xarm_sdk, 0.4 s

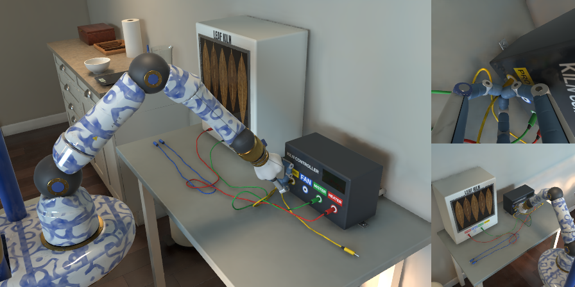R 694 -96 51, 63 -2 -78, 35 -88 31, 1, tips 0 -9 133, 3 3 130, -9 7 134. Base. Camera -10 -946 758, 42 78 -46, 87 -50 -5
arm.set_servo_cartesian([694.3, -95.6, 50.7, 158.1, -33.2, 34.2])
arm.set_gripper_position(3)
arm.move_thumb(0.0, -9.3, 133.4)
arm.move_index(3.4, 2.7, 129.9)
arm.move_middle(-9.0, 6.6, 134.1)
base.move(0.0, 0.0, 0.0)

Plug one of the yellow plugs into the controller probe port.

arm.set_servo_cartesian([691.8, -96.8, 49.0, 158.1, -33.2, 34.1])
arm.set_gripper_position(0)
arm.move_thumb(0.0, 1.1, 125.0)
arm.move_index(-4.5, -2.4, 122.6)
arm.move_middle(5.4, -3.2, 121.1)
base.move(-0.3, 0.0, 0.0)
